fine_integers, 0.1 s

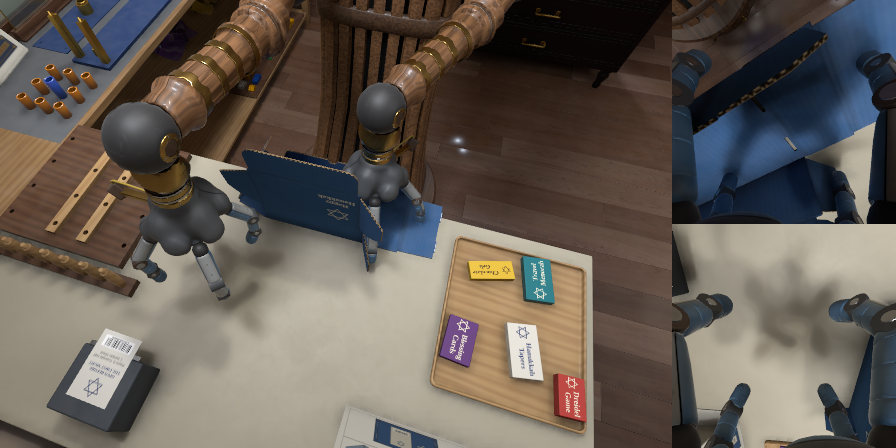R 690 -126 943, 8 -1 -100, -71 70 -6, 146, tips 0 -86 179, 78 0 179, 0 79 179, -79 0 179. L 453 119 817, 15 4 -99, -26 96 0, 195, tips 0 111 178, 111 1 178, -3 -112 178, -111 0 179. Base. Camera 879 185 1555, -45 -16 -88, -31 95 -2
69017,-12607,94308,-11911,28330,-614,14589,0,-8636,17871,7793,27,17885,2,7913,17882,-7902,-9,17895,45335,11889,81737,-3960,29630,365,19540,0,11067,17849,11115,83,17801,-254,-11197,17817,-11059,4,17902,0,0,0

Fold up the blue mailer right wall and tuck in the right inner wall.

69428,-17416,96456,-11552,28161,-849,12871,0,-7785,17871,6589,27,17885,2,6714,17882,-6691,-9,17895,45160,12002,80109,-3960,29660,353,19519,0,10976,17897,10802,-74,17977,390,-11098,17860,-10922,-185,17874,-23,17,4
